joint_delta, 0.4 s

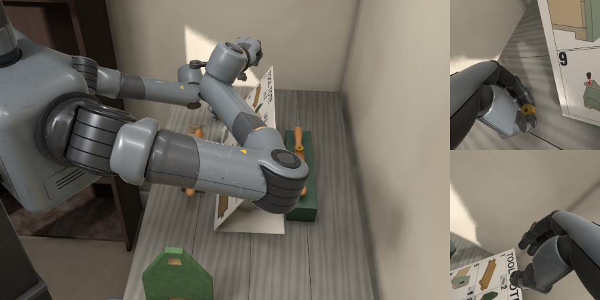R joints 50 60 -63 120 13 -49 67, 617 -55 356, 42 13 -90, 81 39 43, 36, tips 17 20 124, 26 73 125, 6 73 125, -13 40 67. L joints 43 13 -46 39 18 -35 41, 714 140 27, 0 -1 -100, -100 4 0, 14, tips 17 -30 123, 25 -61 125, 6 -60 125, -13 -41 63. Torso joints 802. Base. Camera -188 -747 1063, 53 50 -69, 69 -72 0

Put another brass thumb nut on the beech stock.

R500500500500500500500501t500500500i500500500m500501500r500500499 L491533489571508461513486t501488497i499507498m500506498r500500496
